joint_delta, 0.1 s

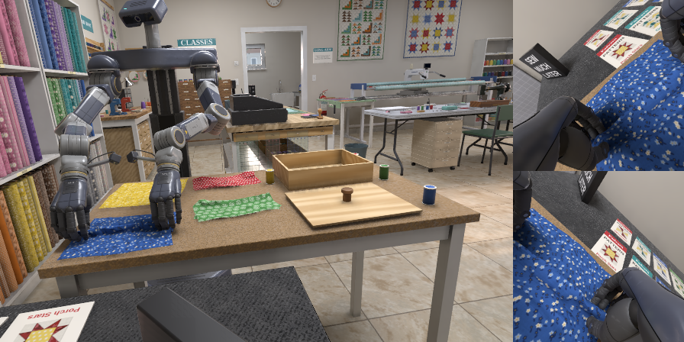R joints 9 63 -55 34 37 -47 17, 736 -134 15, 3 0 -100, 99 11 3, 17, tips 15 29 123, 21 60 125, 4 62 125, -13 57 122, -27 59 109. L joints 0 64 -55 31 31 -47 26, 731 62 14, 4 -1 -100, -99 10 -4, 12, tips 15 -35 123, 21 -61 125, 4 -63 125, -12 -60 121, -28 -62 109. Torso joints 563. Base. Camera 1497 207 360, -95 14 -28, 16 99 -5

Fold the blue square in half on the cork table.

R499499500498500502500492t501505499i500497499m500497499r500498500l500499500 L499499500497499504500495t500496499i500501500m500501500r500502500l500501500 B500500500
